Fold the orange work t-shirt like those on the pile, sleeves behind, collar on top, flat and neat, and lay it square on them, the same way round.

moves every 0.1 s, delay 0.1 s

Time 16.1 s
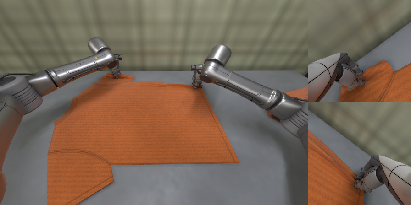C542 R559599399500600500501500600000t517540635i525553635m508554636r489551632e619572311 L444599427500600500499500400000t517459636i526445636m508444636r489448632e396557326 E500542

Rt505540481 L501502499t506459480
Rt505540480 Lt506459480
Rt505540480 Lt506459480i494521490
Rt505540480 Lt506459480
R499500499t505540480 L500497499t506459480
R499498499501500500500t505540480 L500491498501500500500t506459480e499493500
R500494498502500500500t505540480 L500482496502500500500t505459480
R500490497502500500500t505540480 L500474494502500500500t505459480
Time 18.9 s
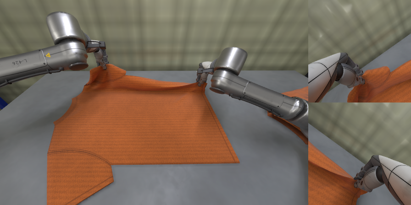C542 R559586387500597523501477597000t517540635i525554636m508555636r489551632e628571303 L444564389500597523500523403000t517457636i526444636m504445636r489448632e370543306 E500542

R500499497501500500500t505540480 L500499491t505460480
Rt505540480 Lt505460480
Rt505540480 Lt505460480
Rt505540480 Lt505460480
Rt505540480 Lt505460480
Rt505540480 Lt505460480
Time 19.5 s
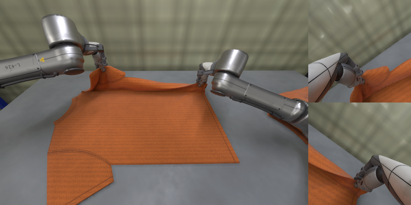C542 R559586386500597524501476597000t517540635i525554636m508555636r489551632e629572302 L444564385500597524500524403000t517457636i526444636m504445636r489448632e368542304 E500542

Rt505540480 Lt505460480
Rt505540480 Lt505460480
Rt505540480 Lt505460480
Rt505540480 Lt505460480
R501499500t505540480 L500499500t505460480
R501499501t505540480 L500499501t505460480 B498500500
R500499503t505540480 L500499503t505460480 B496500500
R499499504t505540480 L500498504t505460480 B494500500
R500499506t505540480 L500498505t505460480 B493500500
R501499508t505540480 L500499507t505460480 B491500500
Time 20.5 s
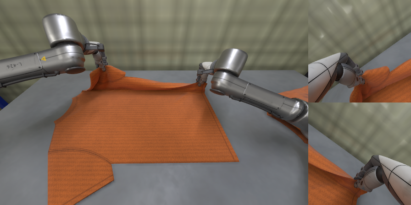C542 R559586388500597524501476597000t517540635i525554636m508555636r489551632e628572302 L444564387500597524499524403000t517457636i526444636m504445636r489448632e369543304 E500542

R500499509t505540480 L500499509t505460480 B490500500
R500499510t505540480 L500499511t505460480 B488500500
R500498512t505540480 L500499512t505460480 B487500500
R500499513t505540480 L500499513t505460480 B486500500
R500499513t505540480 L500499513t505460480 B485500500
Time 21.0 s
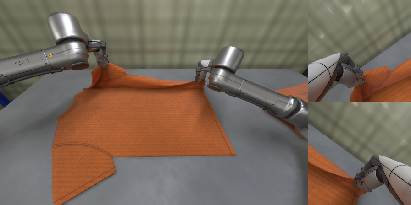C542 R559586393500597524501476597000t517540635i525554636m508555636r489551632e626572305 L444564392500597524500524403000t517457636i526444636m504445636r489448632e371543307 E500542

R500499514t505540480 L500500514t505460480 B484500500
R500498515t505540480 L500499515t505460480e508499508 B484500500
R500498515t505540480 L500499515t505460480 B483500501
R500500516t505540480 L500499515t505460480 B483500501
R500500515t505540480 L500499515t505460480 B483500500
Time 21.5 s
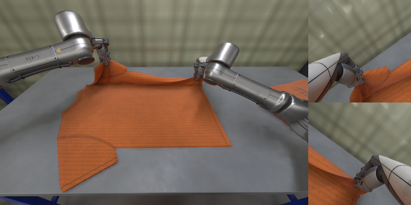C542 R559586402500597524501476597000t517540635i525554636m508555636r489551632e622572308 L444564400500597524499524403000t517457636i526444636m504445636r489448632e374543310 E500542

R500499515t505540480 L500498516t505460480 B483500500
R501499515t505540480 L500499515t505460480 B484500500
R500498514t505540480 L500499513t505460480 B484500500
R500499513t505540480e492495508 L500499513t505460480 B485500500
R500498512t505540480e493495507 L500499512t505460480 B486500500
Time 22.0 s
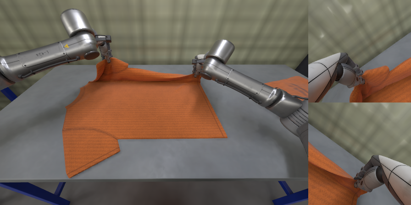C542 R559586410500597524501476597000t517540635i525554636m508555636r489551632e618571312 L444564409500597524499524403000t517457636i526444636m504445636r489448632e378544314 E500542

R501498511t505540480 L500498511t505460480 B487500500
R500500510t505540480 L500499510t505460480 B488500500
R500499509t505540480 L500499509t505460480 B490500500
R500498507t505540480 L500499507t505460480 B492500500
R500499506t505540480 L500499506t505460480 B493500500
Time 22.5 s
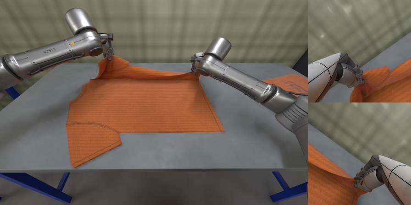C542 R559586416500597524501476597000t517540635i525554636m508555636r489551632e615570315 L444564415500597524500524403000t517457636i526444636m504445636r489448632e382545317 E500542

R500499504t505540480 L500498504t505460480 B495500500
R500499502t505540480 Lt505460480 B497500500
Rt505540480 L500499500t505460480
Rt505540480 L500500500t505460480
Rt505540480 Lt505460480
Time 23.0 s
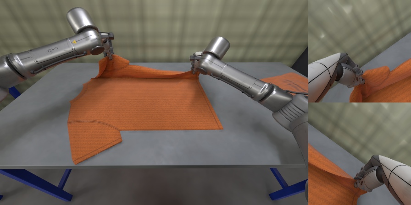C542 R559586419500597524501476597000t517540635i525554636m508555636r489551632e614569316 L444564417500597524499524403000t517457636i526444636m504445636r489448632e383545318 E500542

Rt505540480 Lt505460480
Rt505540480 Lt505460480
Rt505540480 Lt505460480
Rt505540480 Lt505460480
Rt505540480 Lt505460480
Rt505540480 Lt505460480
Rt505540480 Lt505460480
Rt505540480 Lt505460480
R500499498t505540480 L500500497t505460480
R501499496502500500500t505540480 L500501492502500500500t505460480
R502500495504500500500t505540480 L499503485504500500500t505460480
R503501493505500500500t505540480 L499505480505500500500t505460480
